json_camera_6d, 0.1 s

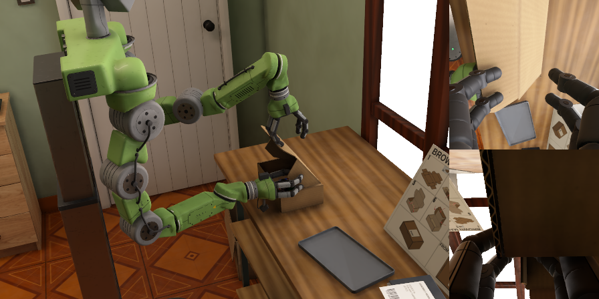R 242 102 1827, 96 -18 20, -26 -43 86, 0, tips 19 -8 145, 18 4 145, -18 6 145, -18 -6 146. L 210 -42 1810, 25 83 49, 93 -35 12, 57, tips 19 38 146, 18 -36 146, -18 -36 146, -18 38 146. Base. Camera 1842, -8 -88 -46
{"right": {"position": [0.242, 0.102, 1.827], "rotation": [0.071, 0.882, 0.466, -0.261, -0.434, 0.862], "gripper": 0.000, "thumb": [0.019, -0.008, 0.145], "index": [0.018, 0.004, 0.145], "middle": [-0.018, 0.006, 0.145], "ring": [-0.018, -0.006, 0.146]}, "left": {"position": [0.210, -0.042, 1.810], "rotation": [-0.275, -0.426, 0.862, 0.928, -0.353, 0.121], "gripper": 0.057, "thumb": [0.019, 0.038, 0.146], "index": [0.018, -0.036, 0.146], "middle": [-0.018, -0.036, 0.146], "ring": [-0.018, 0.038, 0.146]}, "base": [0.000, 0.000, 0.000]}

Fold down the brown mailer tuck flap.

{"right": {"position": [0.243, 0.100, 1.826], "rotation": [0.073, 0.883, 0.464, -0.261, -0.432, 0.863], "gripper": 0.000, "thumb": [0.019, 0.014, 0.132], "index": [0.018, -0.026, 0.126], "middle": [-0.018, -0.028, 0.120], "ring": [-0.018, 0.028, 0.121]}, "left": {"position": [0.206, -0.022, 1.820], "rotation": [-0.275, -0.428, 0.861, 0.941, -0.305, 0.149], "gripper": 0.060, "thumb": [0.019, 0.037, 0.146], "index": [0.018, -0.038, 0.147], "middle": [-0.018, -0.039, 0.147], "ring": [-0.018, 0.037, 0.146]}, "base": [0.000, 0.000, 0.000]}
